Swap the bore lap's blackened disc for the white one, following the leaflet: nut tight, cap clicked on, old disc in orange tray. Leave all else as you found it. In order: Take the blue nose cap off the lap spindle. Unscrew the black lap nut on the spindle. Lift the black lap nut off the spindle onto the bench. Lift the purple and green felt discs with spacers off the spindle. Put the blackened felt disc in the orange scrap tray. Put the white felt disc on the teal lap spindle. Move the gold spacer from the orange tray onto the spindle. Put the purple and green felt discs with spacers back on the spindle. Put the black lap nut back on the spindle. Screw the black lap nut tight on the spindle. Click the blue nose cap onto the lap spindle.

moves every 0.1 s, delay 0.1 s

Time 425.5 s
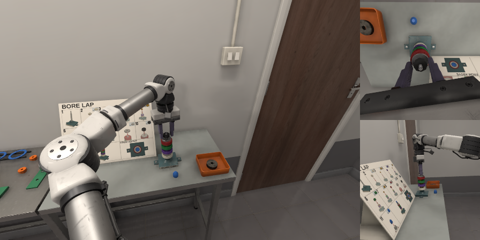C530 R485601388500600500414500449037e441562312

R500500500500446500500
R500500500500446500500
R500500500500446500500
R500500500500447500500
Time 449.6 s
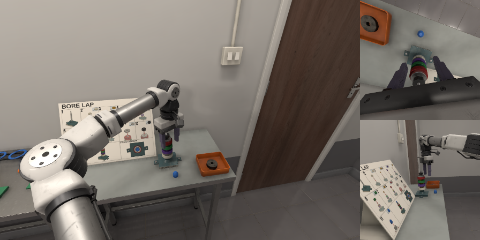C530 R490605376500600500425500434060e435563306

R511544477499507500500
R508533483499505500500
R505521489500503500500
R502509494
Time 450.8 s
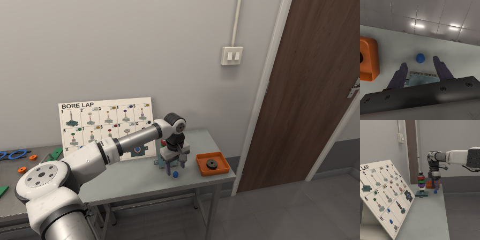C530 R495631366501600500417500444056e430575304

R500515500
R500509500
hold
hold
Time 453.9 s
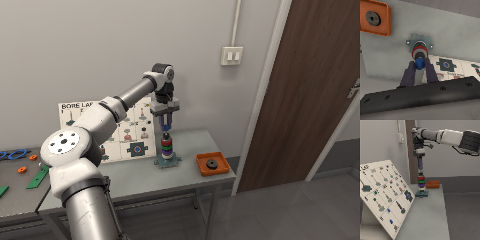C530 R484591388500600500418500443023e444557312

hold
R500504500
R500508500
R500511500
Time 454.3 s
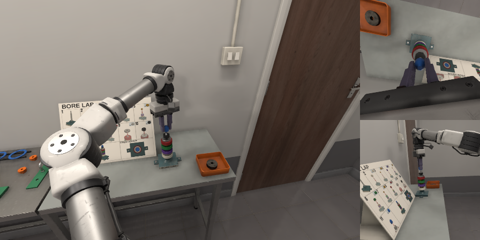C530 R485592388500600500418500443023e444557312

R500511500
R500510500
R500508500
R500507500
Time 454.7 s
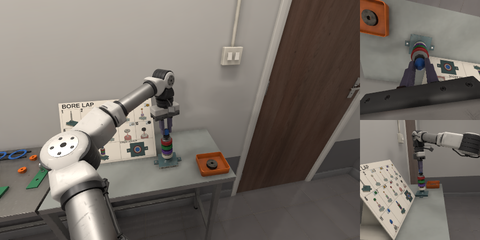C530 R484596388500600500418500443023e443559312

R500509501
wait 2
R500507501
R500504501
R500501501
R500499501
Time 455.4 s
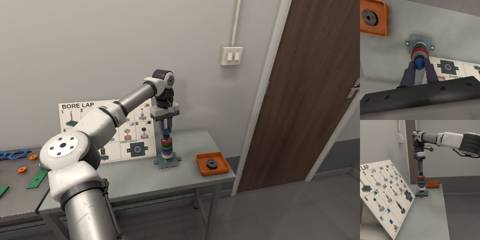C530 R484596388500600500418500443023e442560312

R500498501
hold
hold
R500499501
R500500501500500501525
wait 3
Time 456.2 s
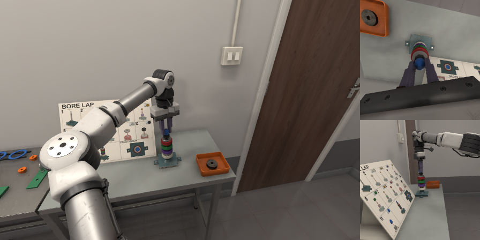C530 R484596388500600500418500443030e442559312

R500499500500500500500
hold
hold
hold
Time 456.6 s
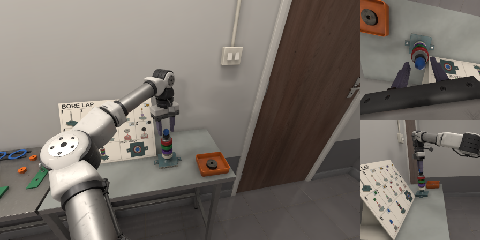C530 R484596388500600500418500443048e443559312

R501494500
R500487500
R500477499
R498471497
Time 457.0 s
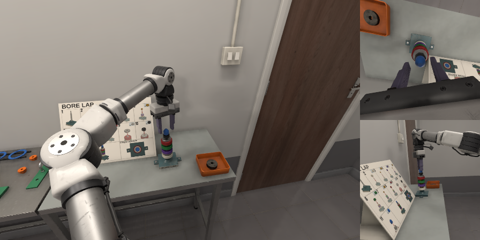C530 R484592388500600500418500443048e443558312

R493472489
R486477480500500500532
R478482470
R474486463
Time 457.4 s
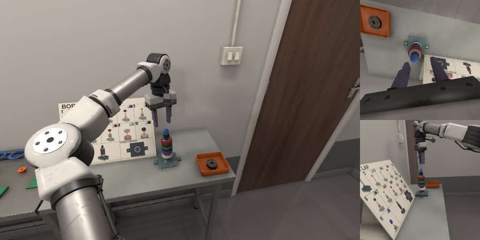C530 R480581382500600500418500443048e442553308

R474489462
R476491465
R482494474
R489496483
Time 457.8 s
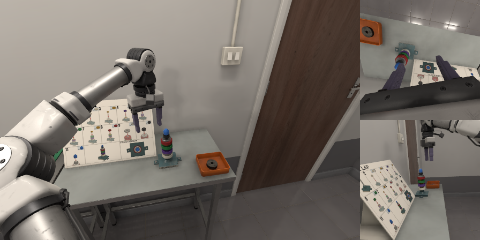C530 R470577367500600501418500443079e430551295

R495498492
hold
hold
hold
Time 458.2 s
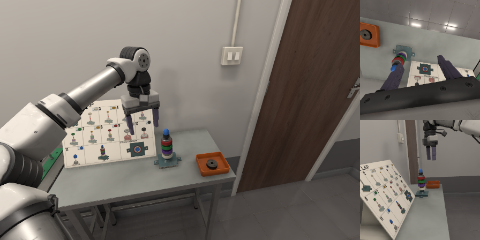C530 R468576364500600500418500443080e427551291

hold
hold
hold
hold
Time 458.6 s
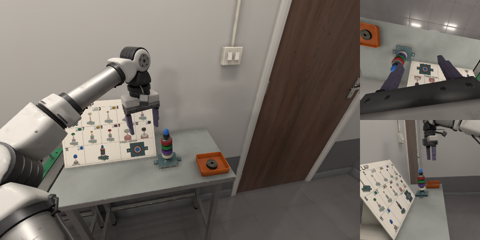C530 R468576364500600500418500443080e427551291

hold
hold
hold
hold
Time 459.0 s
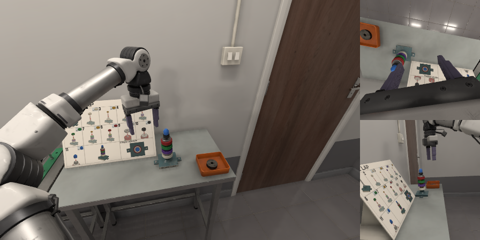C530 R468576364500600500418500443080e427551291

done
